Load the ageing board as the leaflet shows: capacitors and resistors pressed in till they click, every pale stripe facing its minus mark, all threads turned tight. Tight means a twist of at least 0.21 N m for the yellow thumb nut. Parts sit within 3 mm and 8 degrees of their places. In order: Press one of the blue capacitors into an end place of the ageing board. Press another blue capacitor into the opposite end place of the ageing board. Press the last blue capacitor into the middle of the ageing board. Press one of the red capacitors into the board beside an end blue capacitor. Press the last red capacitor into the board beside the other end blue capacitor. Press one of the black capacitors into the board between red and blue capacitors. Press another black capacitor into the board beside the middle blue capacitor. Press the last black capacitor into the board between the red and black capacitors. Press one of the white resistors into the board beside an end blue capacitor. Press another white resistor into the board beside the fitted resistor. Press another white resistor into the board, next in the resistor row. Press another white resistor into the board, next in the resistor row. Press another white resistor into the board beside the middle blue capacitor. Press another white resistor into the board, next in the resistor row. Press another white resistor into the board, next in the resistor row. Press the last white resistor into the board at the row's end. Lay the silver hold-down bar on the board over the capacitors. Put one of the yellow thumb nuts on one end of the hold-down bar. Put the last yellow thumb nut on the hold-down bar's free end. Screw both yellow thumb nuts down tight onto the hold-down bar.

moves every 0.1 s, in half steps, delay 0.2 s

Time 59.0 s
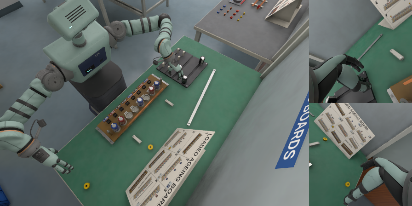C564 R404654264500600500577500436080t513490603i518589604m503590605e328653292 L527683389499600500414500552043t513488604i521433606m505433605e508652474

L551526524499506498500
L525516512
hold
hold
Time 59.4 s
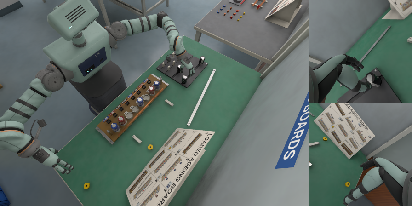C564 R404654264500600500577500436080t513490603i518589604m503590605e328653292 L543688396500600500418500557043t513489604i520433606m505433605e505654481

hold
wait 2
L498498501
L496498501
hold
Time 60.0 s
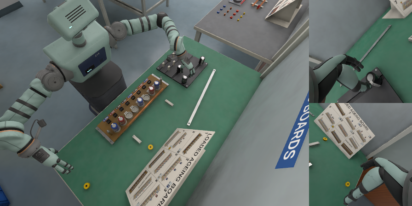C564 R404654264500600500577500436080t513490603i518589604m503590605e328653292 L543688396500600500418501557043t513489604i520433606m505433605e505654482

L498498501
hold
hold
L498514501
L500532500
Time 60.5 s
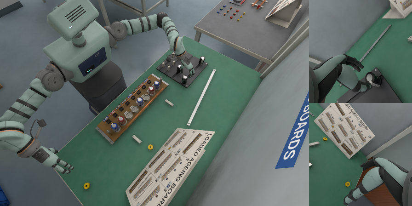C564 R404654264500600500577500436080t513490603i518589604m503590605e328653292 L542688396500600500418500557043t513489604i520433606m505433605e505654482

L501540502501500502500
L499536503
L498524501
L498512501
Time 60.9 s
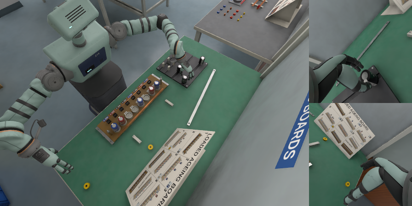C564 R404654264500600500577500436080t513490603i518589604m503590605e328653292 L543696395500600500418499557043t513489604i520433606m505433605e505657481

L498506501
hold
hold
hold
